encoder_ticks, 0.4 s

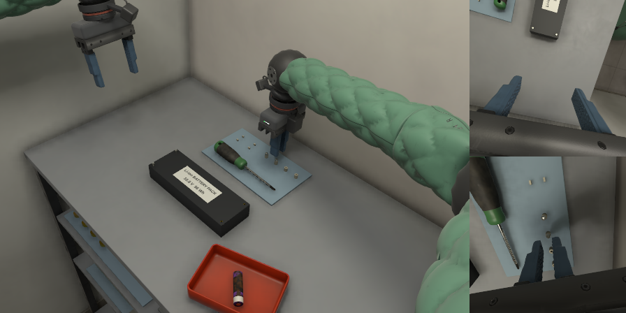R joints 73 32 -87 65 79 -77 -20, 965 -255 58, 0 0 -100, 81 -59 0, 15. L joints 76 27 -76 71 87 -92 -83, 944 108 229, -12 -16 -98, -81 58 0, 74. Torso joints 842. Base. Camera 208 -237 698, 74 8 -67, 14 -99 4
2873,2410,1055,2788,2944,1170,1821,15,2918,2350,1185,2850,3039,1007,1101,74,842,0,0,2048

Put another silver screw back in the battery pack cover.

2872,2412,1055,2787,2942,1171,1818,15,2918,2350,1185,2851,3039,1007,1101,74,842,0,0,2048
